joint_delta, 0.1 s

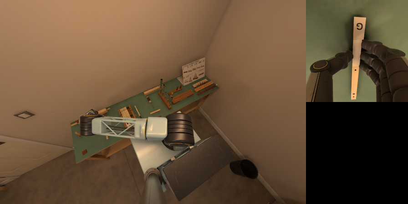R joints -57 97 -32 56 50 41 113, 640 503 26, -1 -5 -100, -9 -99 5, 14, tips 0 -20 175, 30 17 178, 0 17 178, -30 16 178. Torso joints 893. Base. Camera 0 172 1228, 45 -24 -86, -47 -88 0

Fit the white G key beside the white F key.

R499494501508499499495486t500518493i500491497m500492497r500490497 B500500500
